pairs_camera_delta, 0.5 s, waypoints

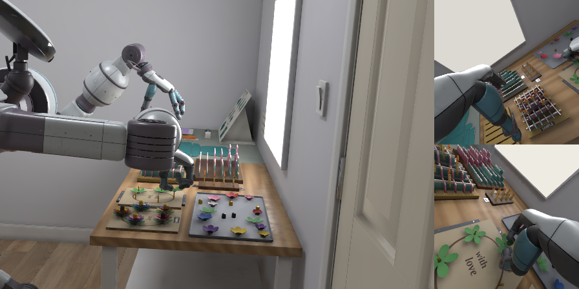R -134 154 1877, -7 98 18, 83 -5 56, 12, tips 24 34 133, 26 79 135, 9 54 88. L -218 -119 2190, -7 98 18, -100 -7 1, 119, tips 21 14 152, 30 -130 154, 6 -130 154. Camera 538, 7 -98 -18

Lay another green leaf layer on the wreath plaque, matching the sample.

R: position x=-1 y=+12 z=+2 grip=-1 thumb thumb_x=+0 thumb_y=+0 thumb_z=+0 index index_x=+0 index_y=-1 index_z=-1 middle middle_x=+0 middle_y=+0 middle_z=+1 | L: position x=+0 y=+0 z=+0
